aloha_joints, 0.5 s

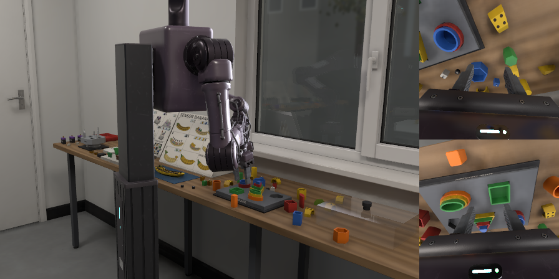R joints 1 11 -53 105 2 -89 40, 336 36 84, 17 4 -98, -22 98 0, 53. L joints 62 48 -94 99 -59 -28 126, 446 193 82, 17 -3 -99, 14 99 0, 57. Torso joints 826. Base. Camera -483 -1344 556, 43 88 -19, 90 -44 1
[1.088, 0.835, -1.643, 1.736, -1.032, -0.488, 2.199, 0.52, 0.009, 0.186, -0.931, 1.830, 0.029, -1.550, 0.701, 0.49, 0.826, 0.000, 0.000, 0.000]

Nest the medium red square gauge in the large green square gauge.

[1.131, 0.648, -1.700, 1.474, -0.965, -0.362, 1.877, 0.61, -0.122, 0.190, -0.552, 1.891, 0.014, -1.535, 0.544, 0.49, 0.826, 0.000, 0.000, 0.000]
